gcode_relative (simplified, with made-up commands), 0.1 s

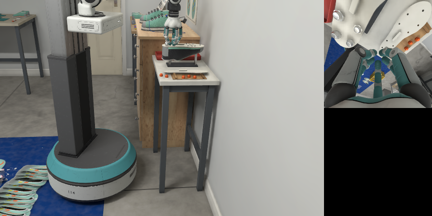R 499 157 990, 0 0 -100, 5 -100 0, 19, tips 0 -17 146, 17 -5 147, 11 14 147, -10 14 147, -17 -5 146. Camera 830 -1531 1379, -20 88 -43, 97 23 3

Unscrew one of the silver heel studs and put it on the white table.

G91 G1 X-1.0 Y15.1 Z2.4 A0.1 B0.0 C-9.4 S19.1
